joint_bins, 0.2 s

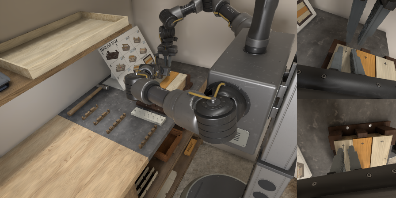R joints 112 36 -124 94 -69 16 46, 558 -330 937, 0 0 -100, -99 -16 0, 14. L joints 78 -13 -105 58 -13 5 -96, 563 -306 903, 15 -86 -48, -99 -17 0, 18. Torso joints 705. Base. Camera -36 672 1589, 48 -62 -62, -83 -56 -9

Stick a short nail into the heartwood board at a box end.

129 126 131 131 126 129 133 31 131 151 129 164 129 114 128 41 128 128 128 128
